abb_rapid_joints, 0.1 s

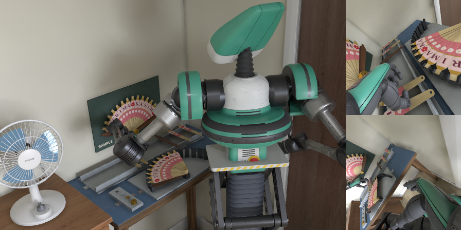R joints -55 24 5 134 80 -49 25, 180 -84 108, -17 96 -23, 85 2 -52, 96, tips 15 -12 123, 21 106 124, 4 106 125, -13 107 122, -28 104 102. L joints -18 48 19 91 86 -70 -68, 351 444 48, -2 -2 -100, -66 75 0, 18, tips 17 -23 107, 17 -70 108, 6 -43 74, -10 -40 66, -22 -39 59. Torso joints 338. Base. Camera -1293 283 1015, 91 -1 -42, -4 -100 -6
T_ROB_R: MoveAbsJ [-55.1,23.6,4.7,133.6,79.8,-48.9,25.3], vmax, fine, tool0;
T_ROB_R: g_MoveTo 96.0;
T_ROB_R: Set_thumb [14.9,-12.1,123.1];
T_ROB_R: Set_index [21.1,105.7,124.2];
T_ROB_R: Set_middle [3.9,106.4,125.3];
T_ROB_R: Set_ring [-12.5,106.7,121.6];
T_ROB_R: Set_little [-28.2,104.4,102.2];
T_ROB_L: MoveAbsJ [-17.8,47.9,19.3,90.8,85.7,-69.8,-68.2], vmax, fine, tool0;
T_ROB_L: g_MoveTo 18.2;
T_ROB_L: Set_thumb [17.0,-23.4,106.7];
T_ROB_L: Set_index [16.9,-69.8,107.8];
T_ROB_L: Set_middle [6.4,-43.2,73.9];
T_ROB_L: Set_ring [-9.6,-40.2,65.5];
T_ROB_L: Set_little [-21.6,-38.8,59.3];
Set_torso [338.0];
Set_base [0.0,0.0,0.0];

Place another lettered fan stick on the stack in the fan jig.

T_ROB_R: MoveAbsJ [-55.2,23.6,4.7,133.6,79.9,-48.9,25.2], vmax, fine, tool0;
T_ROB_R: Set_index [21.1,105.6,124.2];
T_ROB_R: Set_ring [-12.6,106.7,121.6];
T_ROB_L: MoveAbsJ [-13.8,48.3,16.4,86.2,85.6,-69.6,-70.5], vmax, fine, tool0;
T_ROB_L: g_MoveTo 18.6;
T_ROB_L: Set_thumb [16.9,-23.3,106.7];
T_ROB_L: Set_index [16.6,-69.8,107.7];
T_ROB_L: Set_middle [5.7,-43.3,73.9];
T_ROB_L: Set_ring [-9.6,-40.4,65.1];
T_ROB_L: Set_little [-21.4,-38.8,59.4];
Set_base [-0.1,0.1,0.0];
